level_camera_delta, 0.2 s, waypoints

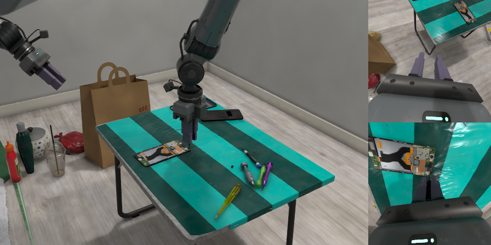R 18 589 1019, 0 100 0, 58 -1 81, 13. L -402 500 1214, 69 72 -5, -7 0 -100, 29. Base. Camera 637, 0 47 88, 100 0 0

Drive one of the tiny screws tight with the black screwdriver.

R499503499500550501487 L499501500500500501500 B500500500
